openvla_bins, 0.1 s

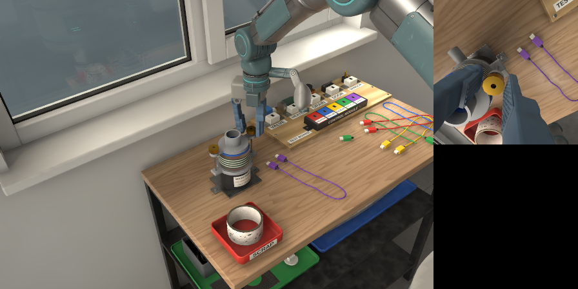R 107 -38 1072, 7 79 61, 95 12 -28, 31. Camera 783, -8 -79 -61

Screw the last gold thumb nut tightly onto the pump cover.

128 128 128 128 128 128 0
